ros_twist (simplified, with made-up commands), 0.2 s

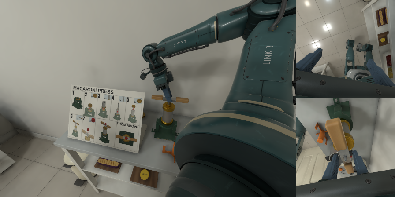R 302 -413 249, -35 -23 -91, 54 -84 0, 34. L 323 263 416, 0 0 -100, 0 -100 0, 110. Base. Head -45 32. Camera 93 -63 490, 60 -60 -53, -71 -71 0

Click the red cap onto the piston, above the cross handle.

right_twist: {linear: {x: -0.001, y: 0.000, z: 0.055}, angular: {x: 0.03, y: -0.03, z: 0.04}}
right_gripper: {position: 0.042}
left_twist: {linear: {x: 0.000, y: 0.000, z: 0.000}, angular: {x: 0.00, y: 0.00, z: 0.00}}
left_gripper: {position: 0.110}
cmd_vel: {linear: {x: 0.000, y: 0.000}, angular: {z: 0.00}}
head: {pan: 0.00, tilt: 0.00}
